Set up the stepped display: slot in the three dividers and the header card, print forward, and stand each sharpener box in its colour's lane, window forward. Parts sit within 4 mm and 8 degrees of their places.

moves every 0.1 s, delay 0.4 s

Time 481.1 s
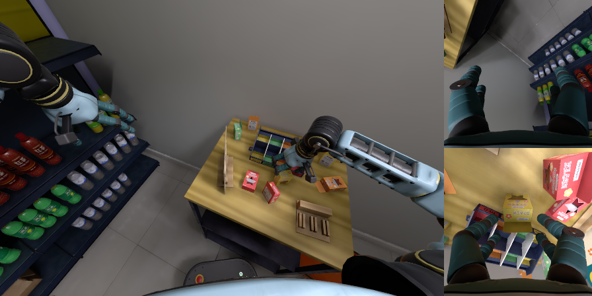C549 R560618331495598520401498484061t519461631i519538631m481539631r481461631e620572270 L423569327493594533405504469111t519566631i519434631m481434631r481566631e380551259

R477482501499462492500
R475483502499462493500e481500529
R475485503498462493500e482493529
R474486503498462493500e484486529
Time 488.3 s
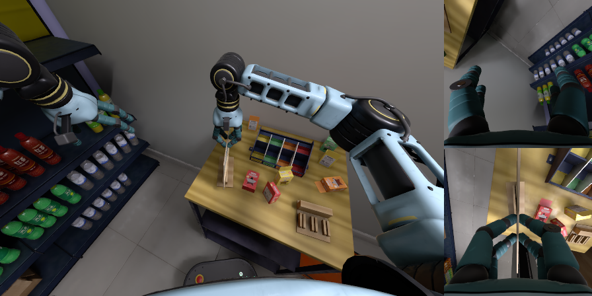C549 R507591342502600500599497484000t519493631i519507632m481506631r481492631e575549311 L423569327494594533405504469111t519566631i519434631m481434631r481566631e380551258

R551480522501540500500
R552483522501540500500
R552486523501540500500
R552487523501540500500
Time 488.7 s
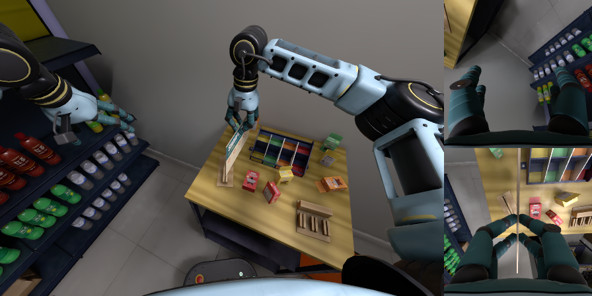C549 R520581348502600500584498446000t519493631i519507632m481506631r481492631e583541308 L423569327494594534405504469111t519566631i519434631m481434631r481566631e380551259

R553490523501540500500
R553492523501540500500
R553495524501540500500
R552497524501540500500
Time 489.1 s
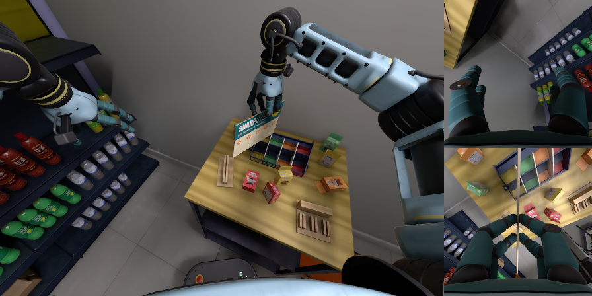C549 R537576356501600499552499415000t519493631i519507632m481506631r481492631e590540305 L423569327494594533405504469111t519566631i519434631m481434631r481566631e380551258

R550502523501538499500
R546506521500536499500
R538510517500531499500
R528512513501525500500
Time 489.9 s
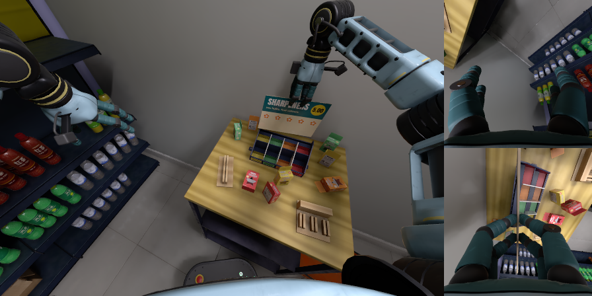C549 R567576371500600499471499404000t519493631i519507632m481506631r481492631e595540302 L423569327493594533405504469111t519566631i519434631m481434631r481566631e380551258

hold
hold
hold
hold
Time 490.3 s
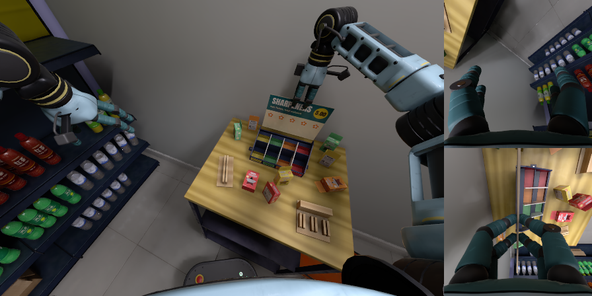C549 R570579372500600500462500407000t519493631i519507632m481506631r481492631e596541302 L423569327493594533405504469111t519566631i519434631m481434631r481566631e380551258

R499499498
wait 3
Rt500508497
R499500498499500500500
R499502498
R499504498498500501500
R499506498
R499506498
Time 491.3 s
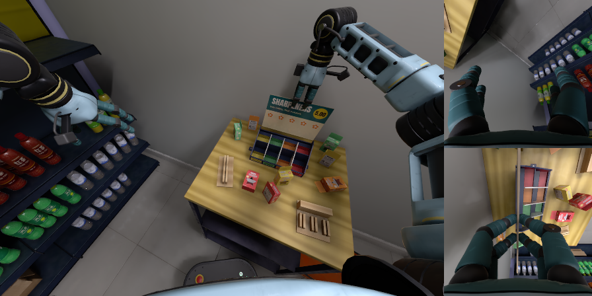C549 R570579372500600500462500407000t519493631i519507632m481506631r481492631e596541302 L423569327493594533405504469111t519566631i519434631m481434631r481566631e380551258

R500507498
R500507499
R500507499
R500507499
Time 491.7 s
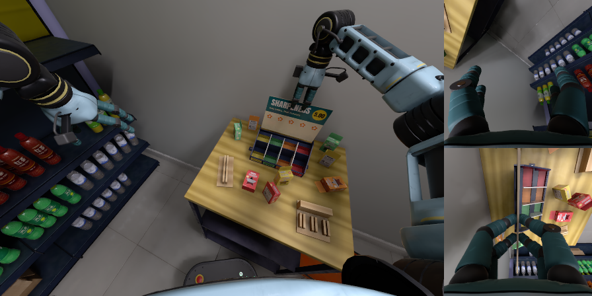C549 R569580372499600498462498407000t519493631i519507632m481506631r481492631e595542302 L423569327493594533405504469111t519566631i519434631m481434631r481566631e380551258

R500506499
R501505500
R501504500
R501504500
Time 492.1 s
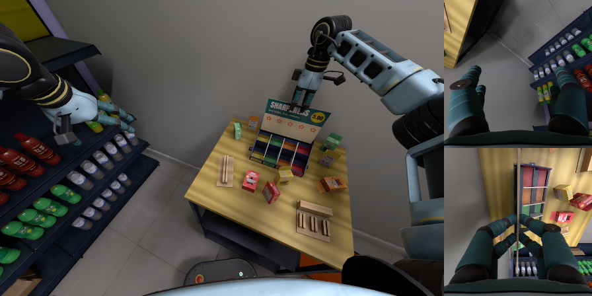C549 R569583372499600498462498407000t519493631i519507632m481506631r481492631e595543302 L423569327493594533405504469111t519566631i519434631m481434631r481566631e380551258

R501505500
R500506499
R500507499
R500499499
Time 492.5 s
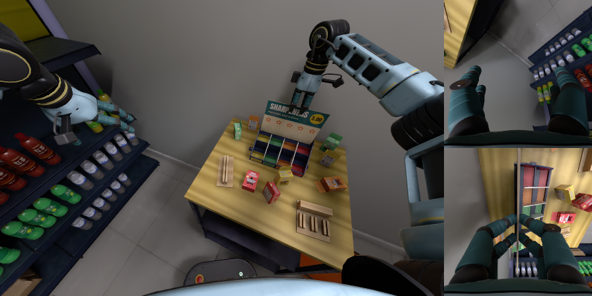C549 R569585372499600498462498407000t519493631i519507632m481506631r481492631e596544302 L423569327493594533405504469111t519566631i519434631m481434631r481566631e380551258

hold
R501499500
hold
hold
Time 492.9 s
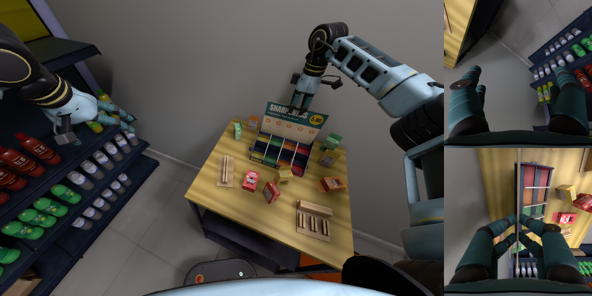C549 R570586373499600498462498407000t519493631i519507631m481506631r481492631e596544303 L423569327493594534405504469111t519566631i519434631m481434631r481566631e380551259

hold
hold
R500498498
R500497498
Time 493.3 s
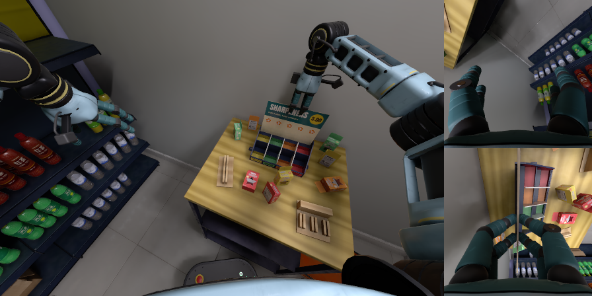C549 R570585372499600498462498407000t519493631i519507631m481506631r481492631e595544302 L423569327493594533405504469111t519566631i519434631m481434631r481566631e380551258

R500497498501500499500
R500497498502500499500
R501500498
R501502499
R501504499
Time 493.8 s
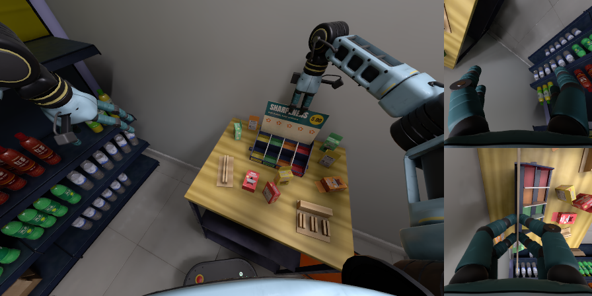C549 R570585372499600498462498407000t519493631i519507631m481506631r481492631e596544302 L423569327493594533405504469111t519566631i519434631m481434631r481566631e380551258

R500506499
R500507498
R500507498
R500507498
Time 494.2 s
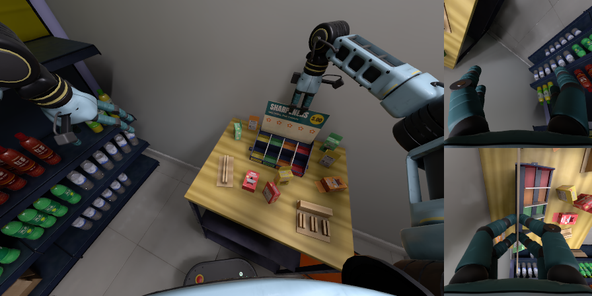C549 R570585372500600499462500407000t519493631i519507631m481506631r481492631e596544302 L423569327493594533405504469111t519566631i519434631m481434631r481566631e380551259

R500506499
R500507499
R500507499i500487494m500488494r500512494
R500507499
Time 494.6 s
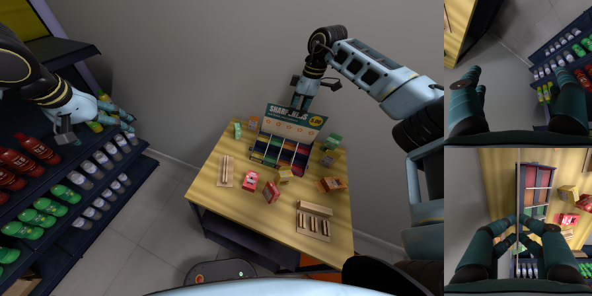C549 R570587372500600499462499407000t519493631i519507631m481506631r481492631e597545302 L423569327493594533405504469111t519566631i519434631m481434631r481566631e380551258

R500507498
R500507498
R500506498
R500504499
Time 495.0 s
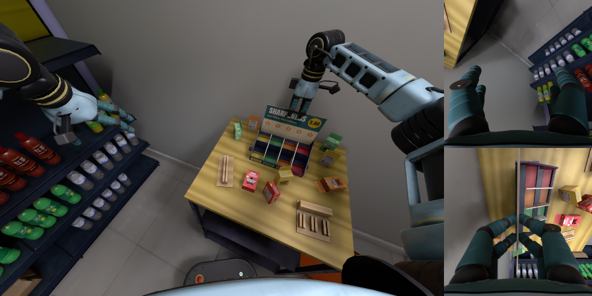C549 R570590372500600499462499407000t519493631i519507632m481506631r481492631e597546302 L423569327493594533405504469111t519566631i519434631m481434631r481566631e380551258

hold
hold
Rt500506497i500489495m500490495r500510495
Rt500502499i500496498m500496498r500504498
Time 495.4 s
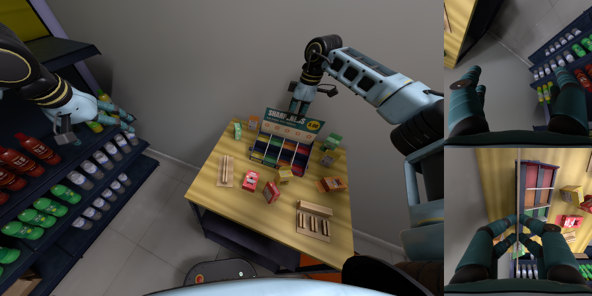C549 R570593372500600499462499407000t519493631i519507632m481506631r481492631e597547301 L423569327493594533405504469111t519566631i519434631m481434631r481566631e380551258

Rt500499500i500501500m500501500r500499500
Rt500497500i500503500m500503500r500497500
Rt500495500i500505500m500505500r500495500
Rt500485499i500516499m500516499r500484500
Rt500476499i500525499m500525499r500475500
Rt500472499i500529499m500530499r500471500
Rt500481500r500481500
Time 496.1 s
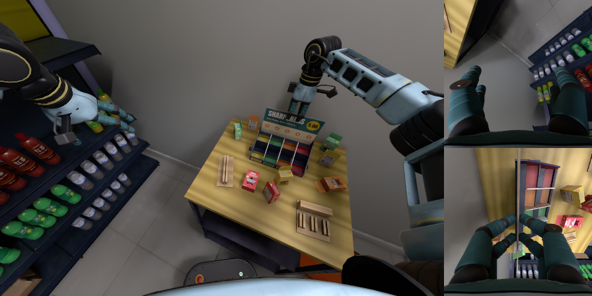C549 R570593372500600499462499407004t519490631i519510632m481509632r481489631e597547302 L423569327493594533405504469111t519566631i519434631m481434631r481566631e380551259

Rt500490500m500512500
hold
hold
Rr500499500
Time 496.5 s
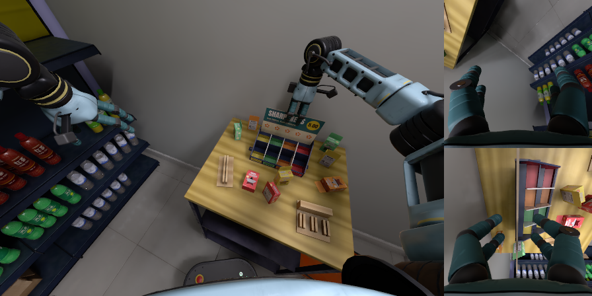C549 R570593372500600499462499407056t519463631i519535631m481535631r481464632e597547302 L423569327493594533405504469111t519566631i519434631m481434631r481566631e380551258

R502496498500499500500
R503492497501498500500
R509486494501493499500
R516483490502488498500
R528485485503480496500
R538490481504474494500
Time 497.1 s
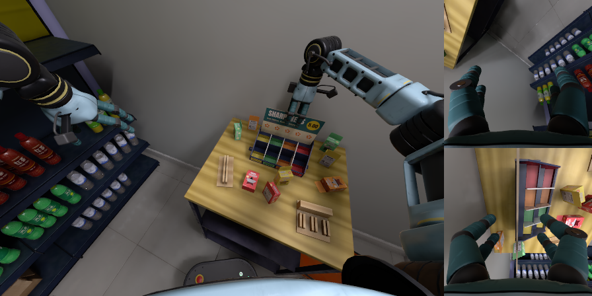C549 R570593372500600499462499407069t519458631i519542631m481542631r481458631e597547301 L423569327493594533405504469111t519566631i519434631m481434631r481566631e380551258

R548500479505468493500
R554510479505464492500
R557520482504463491500
R558525487503462490500
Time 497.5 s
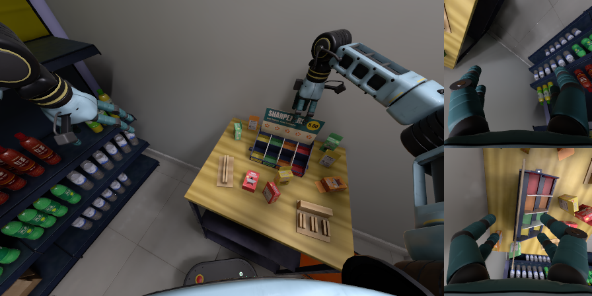C549 R576588369503600502477503403069t519458631i519542631m481542631r481458631e604545296 L423569327494594533405504469111t519566631i519434631m481434631r481566631e380551258

R556529493503462489500
R555532497502463488500
R550533501502465488500
R545533504501467488500
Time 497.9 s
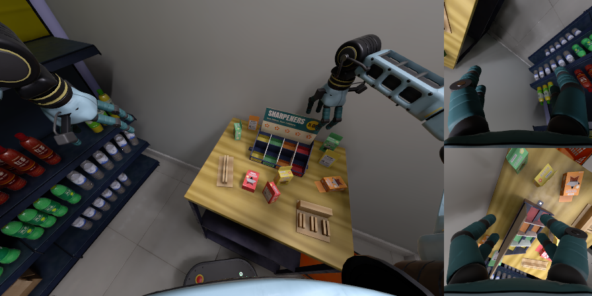C549 R593591364509599511517509402069t519458631i519543631m481542631r481458631e615548285 L423569327493594533405504469111t519566631i519434631m481434631r481566631e379551259

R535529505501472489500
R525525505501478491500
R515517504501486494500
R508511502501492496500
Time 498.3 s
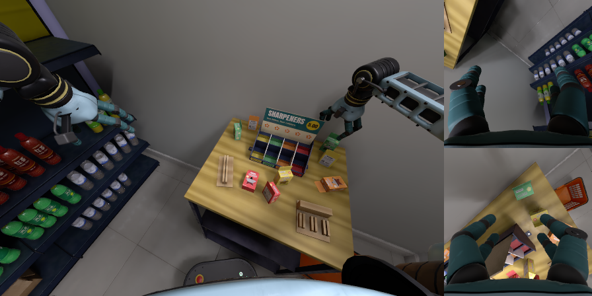C549 R609600363515597517552507415069t519458631i519543631m481542631r481458631e619550279 L423569327493594533405504469111t519566631i519434631m481434631r481566631e379551259

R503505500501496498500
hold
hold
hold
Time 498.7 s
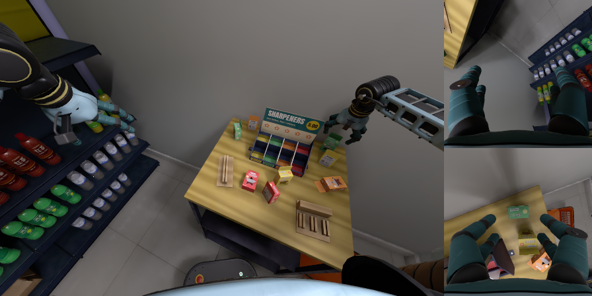C549 R619610365520595523574501433069t519458631i519543631m481542631r481458631e620552277 L423569327493594533405504469111t519566631i519434631m481434631r481566631e379551259

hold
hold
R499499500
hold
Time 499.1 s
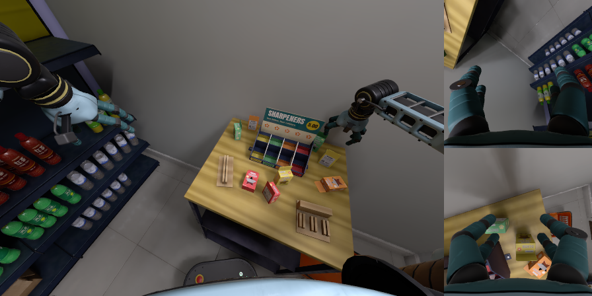C549 R620611366520595524577500436069t519458631i519543631m481542631r481458631e620552277 L423569327493594533405504469111t519566631i519434631m481434631r481566631e379551259

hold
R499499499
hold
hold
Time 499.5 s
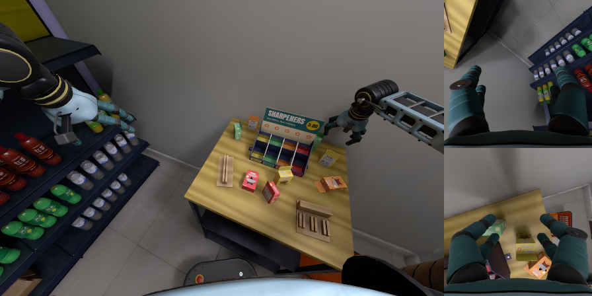C549 R620611366520595524576500436069t519458631i519543631m481542631r481458631e620552277 L423569327493594533405504469111t519566631i519434631m481434631r481566631e379551259

R500497498500501501500t500502500i500497500m500498500r500502500
R500496497501502502500t500503500i500495500m500496500r500504500
R500494494502506504500t500502500i500497500m500498500r500502500
R500494491503510507500t500503500i500496500m500496500r500504500
R500495489505516512500t500501500i500500501m500499500r500500499
R499496488506521516500i500501500
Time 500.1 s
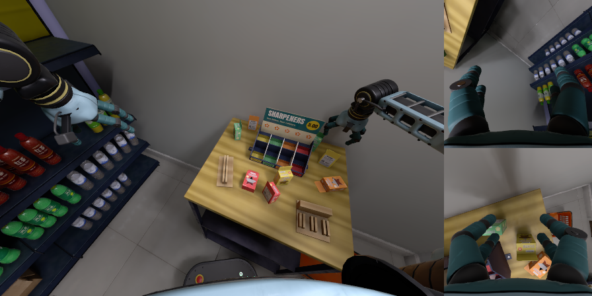C549 R620611366520595524576500435067t519458631i519541631m481542631r481459631e620552277 L423569327493594533405504469111t519566631i519434631m481434631r481566631e379551259

R496498489506526520500i500501500m500501500r500499500
R493499492506528522500
R490500497505529523500
R488500501504530524500
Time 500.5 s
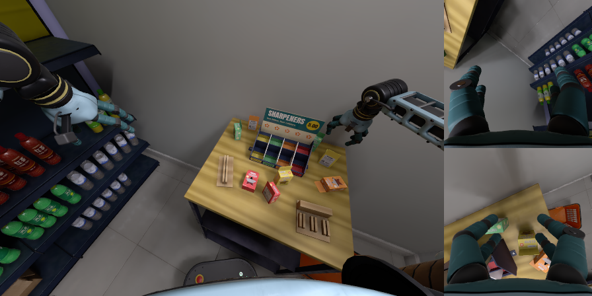C549 R620609363513596526564512424062t519461631i519539631m481539631r481461631e622552273 L423569327493594533405504469111t519566631i519434631m481434631r481566631e380551259

R487499505503530524500
R488499507502529525500
R489499509500529525500
R490498510499529525500
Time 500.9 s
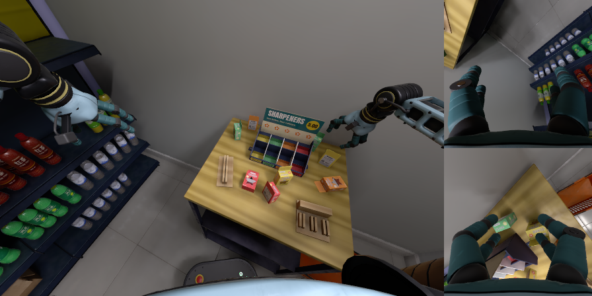C549 R617609362498595530532529410062t519461631i519539631m481539631r481461631e624552269 L423569327493594533405504469111t519566631i519434631m481434631r481566631e379551259

R490498511498528525500
R490498511497527525500
R491499510496526525500e498499508
R492498510496524524500e496501508
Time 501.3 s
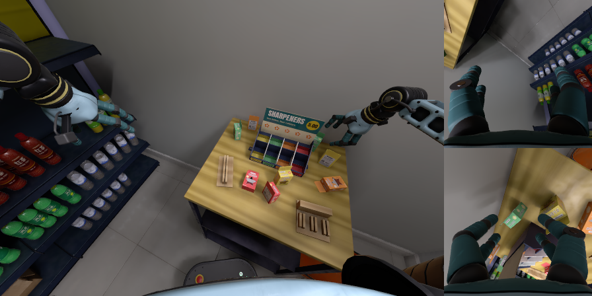C549 R613609365482592534491533406062t519461631i519539631m481539631r481461631e623553270 L423569327493594533405504469111t519566631i519434631m481434631r481566631e379551259

R492499509495521521500e496502508
R493500509495518518500e496502509
R493501508496513514500e495504509
R494501507498509510500e497501508
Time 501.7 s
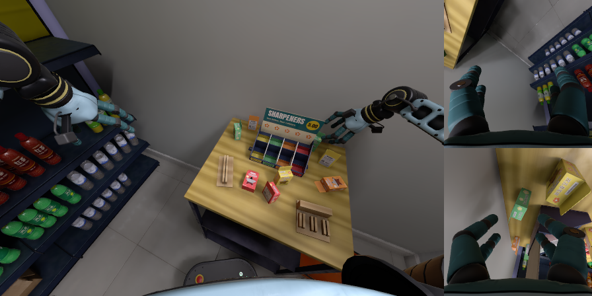C549 R609609369467586538455521413062t519461631i519539631m481539631r481461631e623553272 L423569327493594533405504469111t519566631i519434631m481434631r481566631e379551259

R495501505499506506500e497501506
Re498501505
R498500501
hold
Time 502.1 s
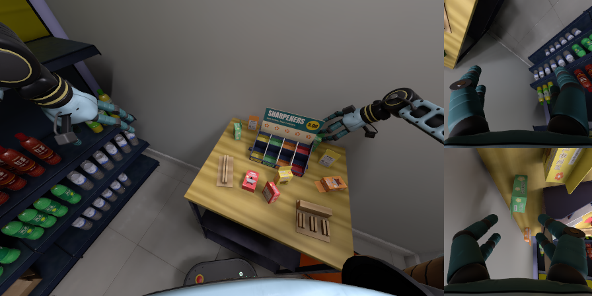C549 R607609372459582540439508421062t519461631i519539631m481539631r481461631e622554274 L423569327493594533405504469111t519566631i519434631m481434631r481566631e379551259

R499499499500500500500
R499499499
hold
hold
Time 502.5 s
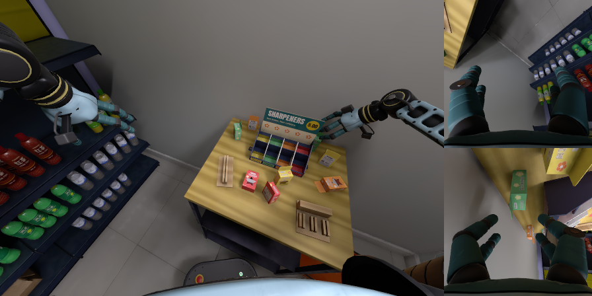C549 R606610373458581541436505424062t519461631i519539631m481539631r481461631e621554275 L423569327493594533405504469111t519566631i519434631m481434631r481566631e379551259

R499505499t500505500i500495500m500495500r500505500
R500512499
R500525499t500505500i500495500m500495500r500505500
R500534499500501500500t500505500i500495500m500495500r500505500
R500539499t500505500i500495500m500495500r500505500
R500536499t500505500i500495500m500495500r500505500
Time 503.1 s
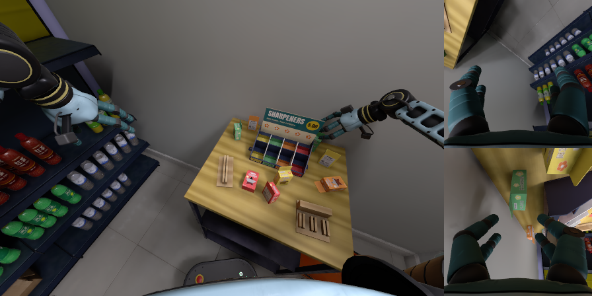C549 R606611373458581541436505424056t519464631i519536631m481536631r481464631e621555275 L423569327493594533405504469111t519566631i519434631m481434631r481566631e379551259

R500527499t500505500i500495500m500495500r500505500
R500516499t500505500i500495500m500495500r500505500
R499507499t500505500i500495500m500494500r500505500
Rt500505500i500495500m500494500r500505500
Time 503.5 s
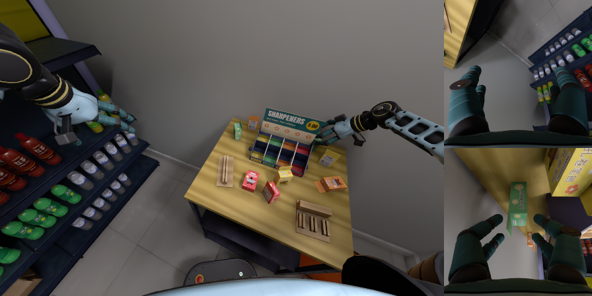C549 R606623373458581541435504424045t519470631i519531631m481531631r481469631e619558277 L423569327493594533405504469111t519566631i519434631m481434631r481566631e379551259

Rt500505500i500495500m500494500r500505500
Rt500505500i500495500m500494500r500506500
Rt500505500i500495500m500494500r500505500
Rt499500500i500498500m500497500r500506500
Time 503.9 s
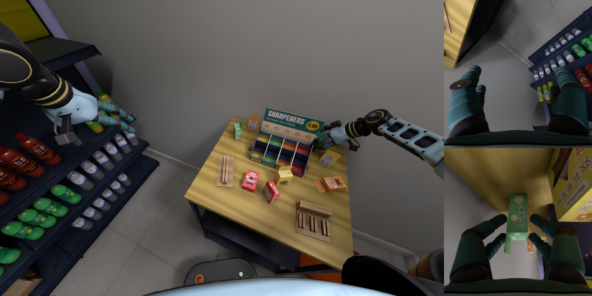C549 R607627373458581541435505424033t519476631i519525631m481525631r481474631e619560278 L423569327493594533405504469111t519566631i519434631m481434631r481566631e379551259

Rt500502499i500496499m500495498r500504499
Rt500503499
R499498499
R499496499
